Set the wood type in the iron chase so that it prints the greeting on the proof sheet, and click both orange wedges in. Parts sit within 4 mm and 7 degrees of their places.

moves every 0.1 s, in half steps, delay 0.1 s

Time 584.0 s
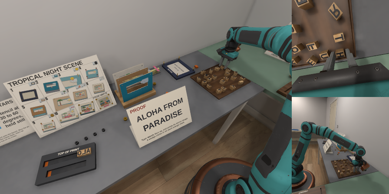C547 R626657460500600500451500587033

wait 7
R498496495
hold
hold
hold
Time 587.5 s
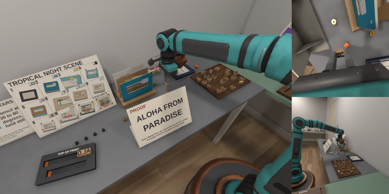C547 R514631393504600493463508592024

R372500410496504500500
R373498409496506500500
R373500408
R374500408497506501500
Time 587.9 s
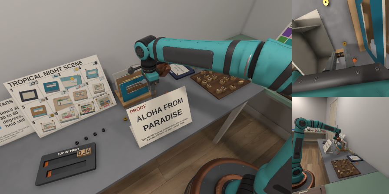C547 R491631377504599491465510593024

R374500407497504501500
R375500406496504501500
R374500405496504501500
R376500404496504501500
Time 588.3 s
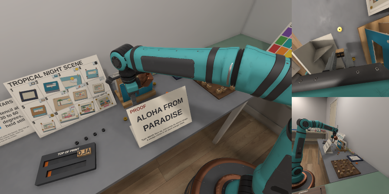C547 R469631361504599489468511594024

R378500406496506501500
R378498405496504501500
R378498404496504501500
R378502401496504501500
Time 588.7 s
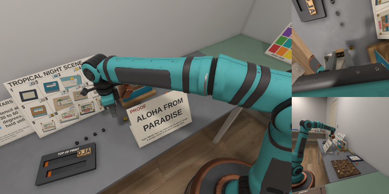C547 R447631344505599487471513595024

R378512402496504501500
R379526401496504501500
R381548403496504501500
R386568405496504501500
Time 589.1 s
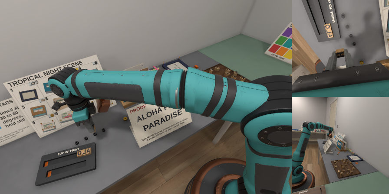C547 R425632327505599486473515595024

R402578421496504501500
R423578440
R455564465
R480546482499502502500
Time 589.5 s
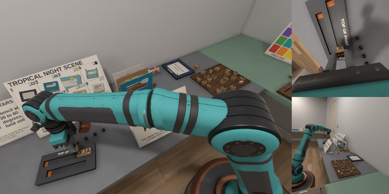C547 R407645312505599483475517595024

R497524495
hold
R502500500
hold
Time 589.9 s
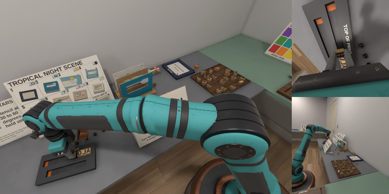C547 R404651310504598483476517596024

hold
hold
hold
R504496501
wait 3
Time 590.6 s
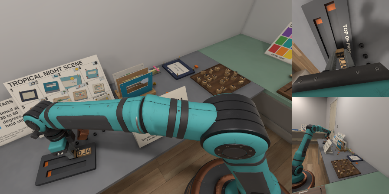C547 R405651310504598483476517595024

R504502501
R506506501
R505508505
R502504507
R503502505508500502500
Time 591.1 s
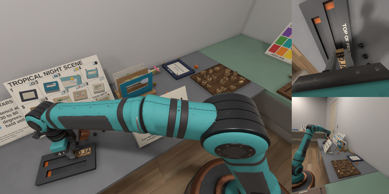C547 R405653310504598483476517595024

R505506503517500504500
R508512500527500507500
R511514499527500507500
R507510498519500505500
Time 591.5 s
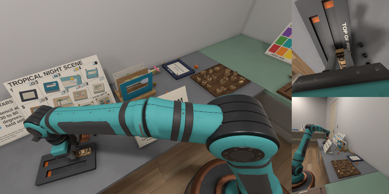C547 R406654310502600493476507597024

hold
R502498500
hold
hold
R501496502502500500510
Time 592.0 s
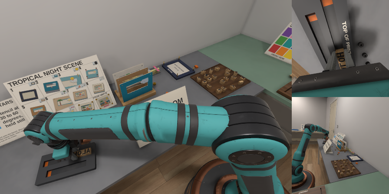C547 R406655310500600499476501597024

R502496500502500500509
hold
R502496499
R505476503
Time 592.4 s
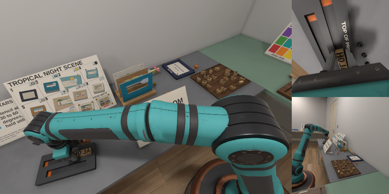C547 R406655310500600500476500597033

R512444509500498500500
R530414528500492500500
R556404556500486500500
R581414584500480500500
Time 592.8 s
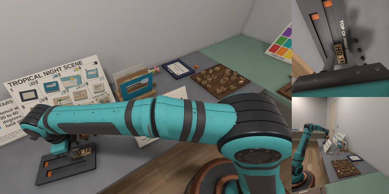C547 R409646313500600500473500596033

R601424603499474502500
R612440613500470500500
R617454615500470500500
R618470614501470498500
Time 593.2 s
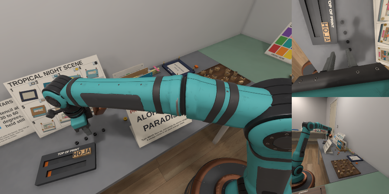C547 R426633331500600499458500591033

R619484612500470500500
R623494608502470501500
R624498604502470501500
R626498599503470499500
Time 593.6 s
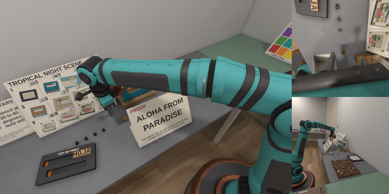C547 R447631351499600499442500581033

R628498595501470498500
R630498591501470498500
R633498585501470499500
R635498580501468499500
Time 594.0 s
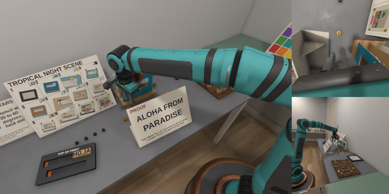C547 R469631368500600499428500569033

R639498574501468499500
R643498568502468499500
R644498562503470500500
R646498558502470499500
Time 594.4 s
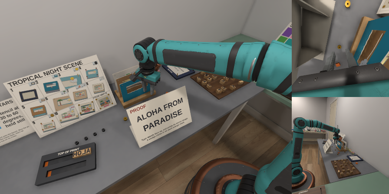C547 R494631381500600499416500554033

R648498550502470499500
R650498545502470499500
R653498539502470499500
R657498535502470499497
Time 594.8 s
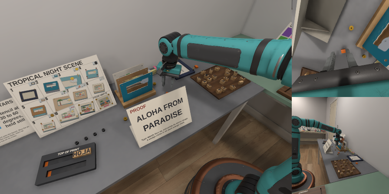C547 R520631390499600500407500537033

R659500530499470498500
R660500526499470498500
R661500520501468498500
R662504518502468498500
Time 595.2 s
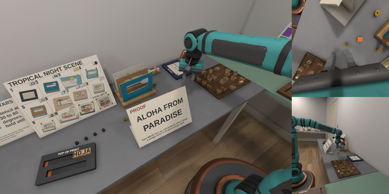C547 R547631395499600499402499520030

R665514514502470498500
R665534512500470498500
R665556509500470498500
R650572507502472498500
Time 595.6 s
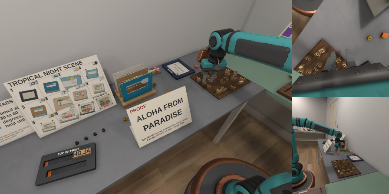C547 R576634398499600499400499501030

R624578504502478498500
R584572503502484498500
R546556500500492498500
R518536500
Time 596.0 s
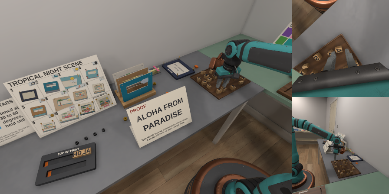C547 R597648399499600500401499487030

hold
hold
hold
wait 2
R498498498
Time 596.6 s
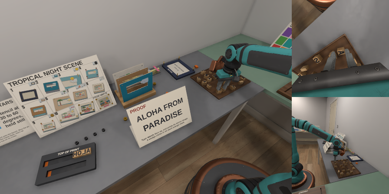C547 R598651399500600500401500487030

R496498498
hold
hold
hold
R500512498500498500500
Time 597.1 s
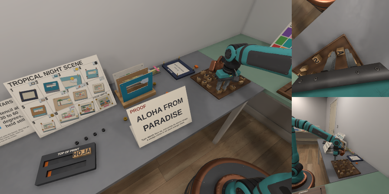C547 R597651399500600500401500487030

R501524496
R501530496
R500524498500498500500
hold
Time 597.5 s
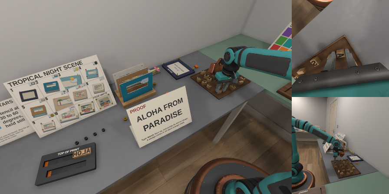C547 R598655399500600500401500486030

R500504498
hold
R498498498500500500470
hold
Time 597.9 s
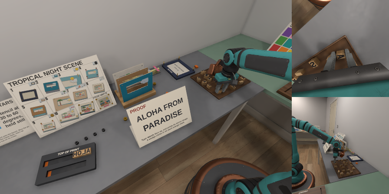C547 R598656399500600500401500485030

hold
R500498498
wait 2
R493462495502502500500
R479428493502504500500
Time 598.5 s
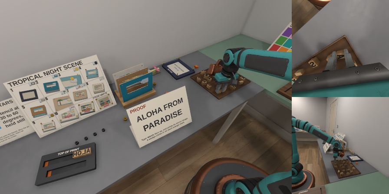C547 R597656399500600499401500485024

R443402486502510498500
R408406479500518498500
R372416474498524498500
R352428468498528498500
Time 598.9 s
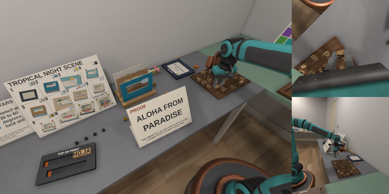C547 R586641397501600501400501493024

R342446464498530498500
R340460461500532498500
R340476460500532498500
R342488459500532498500
